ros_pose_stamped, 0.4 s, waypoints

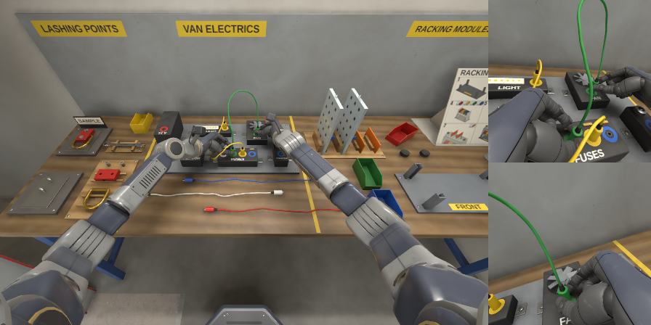R 763 -60 65, 44 67 -60, 87 -49 8, 0, tips 20 37 124, 15 61 126, 6 45 63, -10 43 56, -22 42 51. L 651 49 67, 2 -77 -64, -100 -1 -3, 3, tips 19 -33 124, 17 -57 126, 7 -45 63, -10 -43 56, -22 -41 51. Base. Head 0 49. Camera 107 0 614, 66 0 -75, 0 -100 0
right_pose: {position: {x: 0.7629, y: -0.0596, z: 0.0653}, orientation: {x: -0.764, y: -0.466, z: -0.403, w: 0.191}}
right_gripper: {position: 0.0004}
right_thumb: {thumb_x: 0.0202, thumb_y: 0.0375, thumb_z: 0.1235}
right_index: {index_x: 0.0153, index_y: 0.0610, index_z: 0.1260}
right_middle: {middle_x: 0.0064, middle_y: 0.0446, middle_z: 0.0625}
right_ring: {ring_x: -0.0103, ring_y: 0.0432, ring_z: 0.0560}
right_little: {little_x: -0.0221, little_y: 0.0421, little_z: 0.0509}
left_pose: {position: {x: 0.6506, y: 0.0489, z: 0.0668}, orientation: {x: 0.637, y: -0.642, z: 0.312, w: 0.291}}
left_gripper: {position: 0.0026}
left_thumb: {thumb_x: 0.0188, thumb_y: -0.0334, thumb_z: 0.1245}
left_index: {index_x: 0.0167, index_y: -0.0574, index_z: 0.1261}
left_middle: {middle_x: 0.0069, middle_y: -0.0447, middle_z: 0.0626}
left_ring: {ring_x: -0.0102, ring_y: -0.0433, ring_z: 0.0560}
left_little: {little_x: -0.0221, little_y: -0.0414, little_z: 0.0509}
base: {forward: 0.0000, left: 0.0000, turn_left: 0.000}
head: {pan: 0.000, tilt: 0.848}

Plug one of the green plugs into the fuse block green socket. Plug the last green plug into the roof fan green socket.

right_pose: {position: {x: 0.7629, y: -0.0601, z: 0.0666}, orientation: {x: -0.770, y: -0.466, z: -0.392, w: 0.192}}
right_gripper: {position: 0.0039}
right_thumb: {thumb_x: 0.0200, thumb_y: 0.0345, thumb_z: 0.1239}
right_index: {index_x: 0.0154, index_y: 0.0640, index_z: 0.1263}
right_middle: {middle_x: 0.0064, middle_y: 0.0447, middle_z: 0.0625}
right_ring: {ring_x: -0.0104, ring_y: 0.0435, ring_z: 0.0559}
right_little: {little_x: -0.0216, little_y: 0.0417, little_z: 0.0513}
left_pose: {position: {x: 0.6494, y: 0.0481, z: 0.0548}, orientation: {x: 0.640, y: -0.643, z: 0.302, w: 0.293}}
left_gripper: {position: 0.0000}
left_thumb: {thumb_x: 0.0184, thumb_y: -0.0614, thumb_z: 0.1128}
left_index: {index_x: 0.0219, index_y: -0.0289, index_z: 0.1119}
left_ring: {ring_x: -0.0103, ring_y: -0.0435, ring_z: 0.0559}
left_little: {little_x: -0.0218, little_y: -0.0413, little_z: 0.0508}
base: {forward: 0.0000, left: 0.0001, turn_left: 0.000}
head: {pan: 0.001, tilt: 0.848}
